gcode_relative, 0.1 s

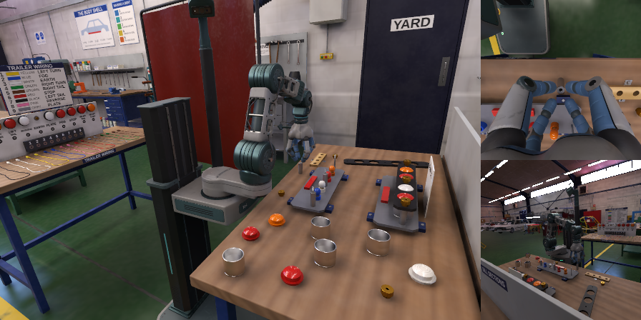R 272 345 81, 0 0 -100, 71 71 0, 30, tips 0 -25 157, 25 0 157, 0 25 158, -24 0 157. Base. Camera 642 -802 524, -48 80 -35, 87 49 -7

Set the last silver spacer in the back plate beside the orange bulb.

G91 G1 X0.3 Y-0.3 Z-9.2 A0.0 B0.0 C0.0 S30.2
